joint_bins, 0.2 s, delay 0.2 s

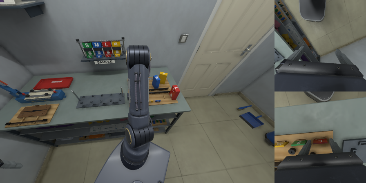R joints 38 22 -21 119 -8 22 8, 246 -485 36, 1 -2 -100, 84 54 0, 64. L joints -15 12 2 98 -20 77 23, 409 175 302, 0 0 -100, 0 100 0, 110. Torso joints 566. Base. Head -63 49. Camera 7 -71 737, 29 -59 -75, -89 -45 0

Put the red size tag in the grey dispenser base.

128 129 128 128 128 128 128 22 128 128 128 128 128 128 128 255 128 128 128 128 128 128
